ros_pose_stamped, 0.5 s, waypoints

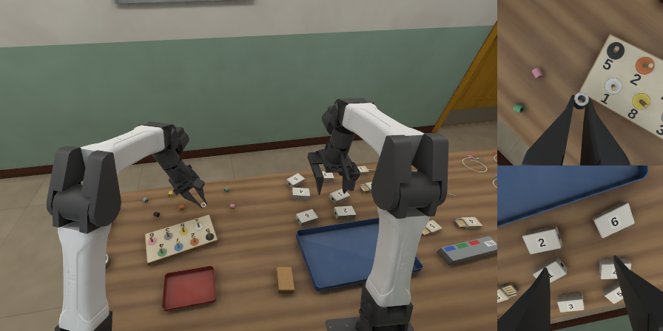R 395 -296 919, 1 2 -100, 0 100 2, 75. L 404 95 887, -9 -37 -92, -53 81 -27, 15. Camera -76 -7 1453, 75 -6 -66, -8 -100 0
right_pose: {position: {x: 0.3948, y: -0.2960, z: 0.9188}, orientation: {x: 0.001, y: 1.000, z: 0.011, w: 0.007}}
right_gripper: {position: 0.0750}
left_pose: {position: {x: 0.4036, y: 0.0947, z: 0.8871}, orientation: {x: 0.262, y: -0.945, z: 0.169, w: 0.096}}
left_gripper: {position: 0.0145}

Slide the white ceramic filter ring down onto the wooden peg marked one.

left_pose: {position: {x: 0.3860, y: 0.1017, z: 0.8875}, orientation: {x: 0.380, y: -0.880, z: 0.192, w: 0.211}}
left_gripper: {position: 0.0136}
